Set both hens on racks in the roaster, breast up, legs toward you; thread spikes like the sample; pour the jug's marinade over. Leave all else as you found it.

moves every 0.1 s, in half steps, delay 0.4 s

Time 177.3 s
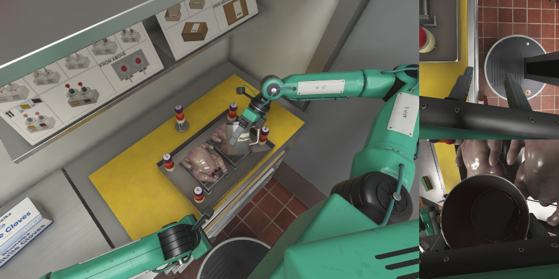C558 R521670351454576455546564561082e638614365 L496696280536590524556500417049e396627225

R494498501476500499500
R494498501482500500500
R493498503484500498500
R493498505484500498500
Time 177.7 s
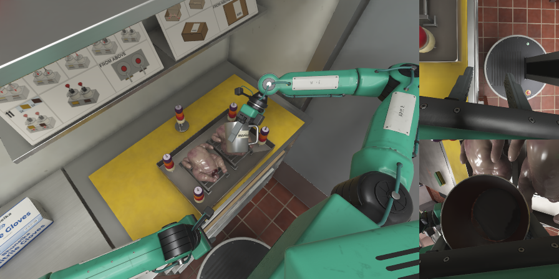C558 R520669351455566440547575547082e635615367 L496696280536590524556500417049e396627225

R493500503486500499500
R494500501490500500500
R496498499490500500500
R498496498490500500500
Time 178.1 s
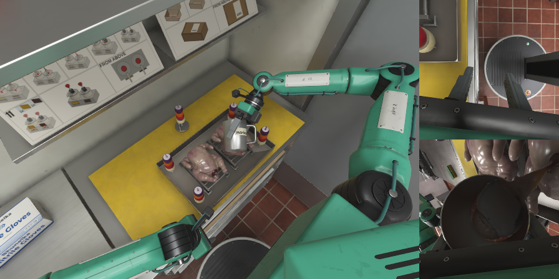C558 R519670352455556430548581534082e631616369 L496696280536590524556500417049e396627225

R500498498492500500500
R501498496492500500500
R501498494492500500500
R501500494492500498500
